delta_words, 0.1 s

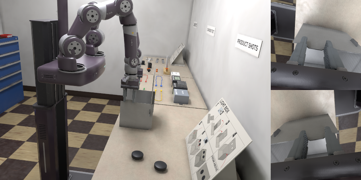R -3 472 1178, 0 100 0, -99 0 13, 39. L 26 472 1411, 1 100 0, 99 -1 -10, 39. Base. Camera 651, 2 33 94, 100 -7 0

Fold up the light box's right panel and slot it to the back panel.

R down 1 away 2 tipaway 0 open 19 L near 1 tipaway 0 open 13 B500500500
